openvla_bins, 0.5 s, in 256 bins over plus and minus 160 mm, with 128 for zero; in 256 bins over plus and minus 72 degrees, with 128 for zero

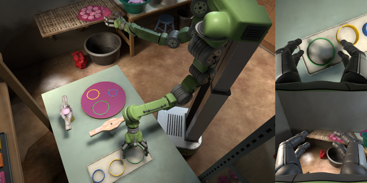R -220 -585 1420, -75 -53 40, 66 -60 45, 69, tips 18 -43 147, 18 43 146, -18 42 146, -18 -42 146. L -14 341 997, 5 91 40, -99 9 -6, 105, tips 18 61 147, 18 -61 147, -18 -61 147, -18 61 147. Base. Camera 1071, 0 -60 -80

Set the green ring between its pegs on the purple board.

128 128 128 128 128 128 142 128 128 128 128 128 128 128 128 128 128 128 128 127 134 136 127 131 132 233 128 132 128 128 123 128 128 123 128 128 133 128 128 128 128
